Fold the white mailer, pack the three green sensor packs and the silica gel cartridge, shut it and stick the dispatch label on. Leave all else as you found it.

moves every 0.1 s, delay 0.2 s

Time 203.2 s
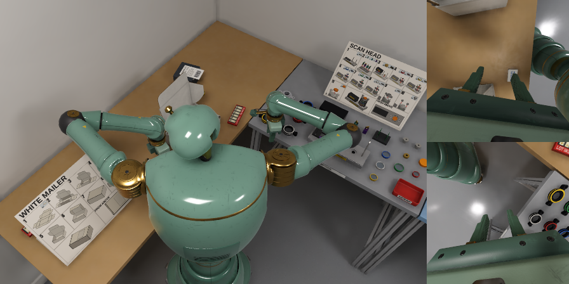C554 R556819492501600500490500599040e616764453 L440828466501600501554500416060e372751450

B508459555
B509453563
B511448570
B513445576
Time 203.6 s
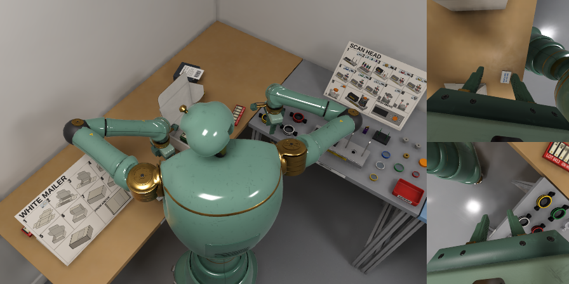C554 R556820505501600500476500597040e621764477 L445828463501600501565500424060e381751437

B513442579
B513440582
B514439582
B514439581
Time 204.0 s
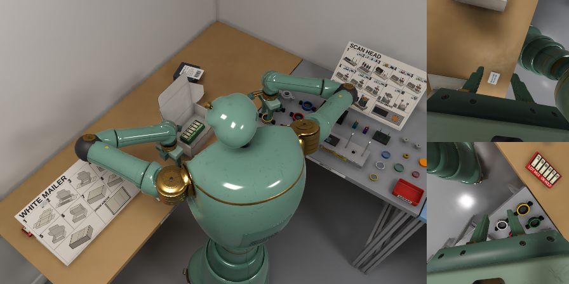C554 R552820525500600500455500589040e622764513 L453828460500600501580500440060e396751420

B513440580
B512444576
B512448571
B510453563
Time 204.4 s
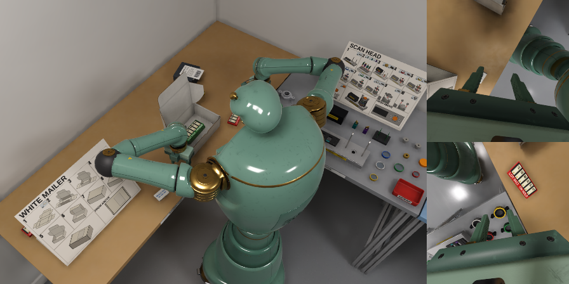C554 R544820545500600500436500576040e614764549 L463828459500600501592500461060e417751406

B508458555
B507465547
B505473537
B504480527
